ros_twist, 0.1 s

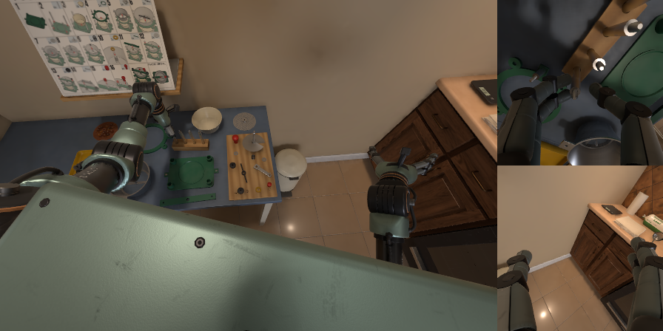R 505 -371 332, 83 -44 -33, -30 -87 39, 126, tips 0 -75 146, 12 74 147, -12 74 147. L 551 483 123, 0 0 -100, -67 -74 0, 22, tips 0 21 145, 12 -19 147, -12 -19 147. Base. Head 13 63. Camera 115 15 833, 44 10 -89, 23 -97 0

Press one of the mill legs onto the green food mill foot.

right_twist: {linear: {x: 0.000, y: 0.000, z: 0.000}, angular: {x: 0.00, y: 0.00, z: 0.00}}
right_gripper: {position: 0.126}
right_thumb: {thumb_x: 0.000, thumb_y: 0.000, thumb_z: 0.000}
right_index: {index_x: 0.000, index_y: 0.000, index_z: 0.000}
right_middle: {middle_x: 0.000, middle_y: 0.000, middle_z: 0.000}
left_twist: {linear: {x: 0.005, y: -0.002, z: -0.001}, angular: {x: 0.00, y: 0.00, z: 0.00}}
left_gripper: {position: 0.014}
left_thumb: {thumb_x: 0.000, thumb_y: -0.020, thumb_z: 0.000}
left_index: {index_x: 0.000, index_y: 0.038, index_z: 0.001}
left_middle: {middle_x: 0.000, middle_y: 0.028, middle_z: 0.001}
cmd_vel: {linear: {x: 0.000, y: 0.000}, angular: {z: 0.00}}
head: {pan: 0.00, tilt: 0.00}
